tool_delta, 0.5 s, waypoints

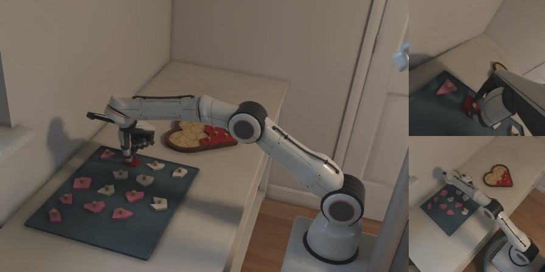R -195 959 1466, 0 100 0, 28 0 96, 5, tips 22 47 177, 22 85 178, 9 62 105, -14 57 94, -30 56 85. Base. Camera 1775, 4 50 86, 100 -7 0

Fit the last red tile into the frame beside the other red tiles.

R500499502500500500495t499502500i500494500m500500500r500500500l500500500 B500500500
